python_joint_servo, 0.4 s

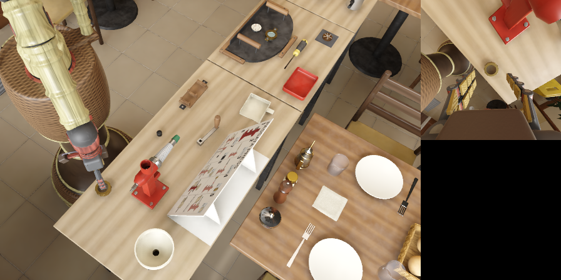R joints 10 15 29 110 -3 26 -78, 484 -83 128, -1 -2 -100, 95 -32 0, 80. Torso joints 322. Base. Camera 1095 -172 1328, -35 35 -87, 63 77 5
arm.servo_j([0.168, 0.255, 0.513, 1.925, -0.056, 0.450, -1.360])
arm.gripper.move(0.080)
torso.move(0.322)
base.move(0.000, 0.000, 0.000)

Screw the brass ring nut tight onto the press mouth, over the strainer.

arm.servo_j([0.217, 0.306, 0.541, 1.906, 0.007, 0.387, -1.625])
